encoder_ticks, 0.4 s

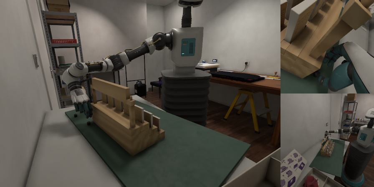R joints 14 65 64 98 -78 -67, 390 -588 74, -1 5 -100, 75 66 3, 32, tips 15 24 124, 23 70 125, 6 70 125, -10 40 66, -22 39 59. Torso joints 395. Base. Camera 1075 -256 387, -96 -7 -29, -6 100 -4
2207,2793,2778,3168,1165,1284,32,15,24,124,23,70,125,6,70,125,-10,40,66,-22,39,59,395,0,0,2048

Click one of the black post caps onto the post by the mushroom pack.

2214,2777,2757,3160,1165,1271,31,15,23,124,23,70,125,6,70,125,-10,40,66,-21,39,59,395,0,0,2048
